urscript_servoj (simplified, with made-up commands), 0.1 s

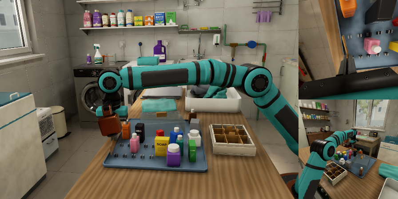R joints -25 37 54 0 88 -80, 921 396 893, 0 0 -100, -97 -25 -1, 2. Base. Camera 541 1150 1293, 28 -91 -29, -96 -29 -3
servoj([-0.4310, 0.6404, 0.9512, 0.0022, 1.5383, -1.3940])
rq_move(250)
set_base([0.000, 0.000, 0.0000])

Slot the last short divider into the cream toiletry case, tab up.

servoj([-0.4337, 0.6099, 0.8779, 0.0015, 1.6432, -1.3649])
rq_move(255)
set_base([0.000, 0.000, -0.0001])
